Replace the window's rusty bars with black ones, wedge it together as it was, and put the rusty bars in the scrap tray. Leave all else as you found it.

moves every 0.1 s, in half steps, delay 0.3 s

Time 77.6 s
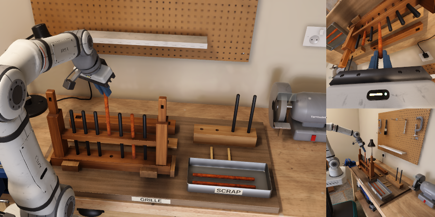C536 R455657499522591535415500552011e423590389

R512494445498514506500
R522502435496518507500
R533508441496516507500
R541508456495516506500
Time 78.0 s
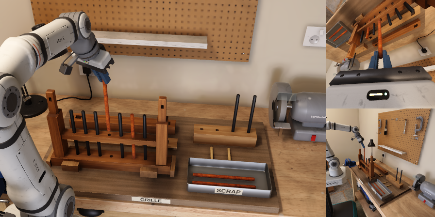C536 R456649494522591534417499556011e420591383

R544508472495518506500
R559510481496520507500
R584512483495524509500
R604514484494528511500
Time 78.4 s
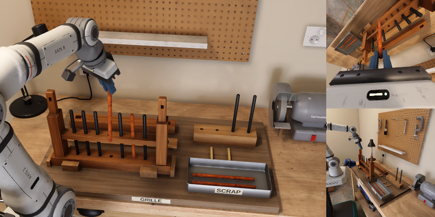C536 R464651482521594528425497566011e414592381

R609516484493528512500
R611516482494528511500
R611516482494528511500
R609518484494528511500
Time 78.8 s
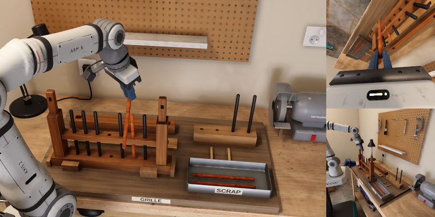C536 R479653479518596522437494577011e414590391

R608524488493528512500
R606532491493530512500
R603540494494530511500
R601548500494528511500
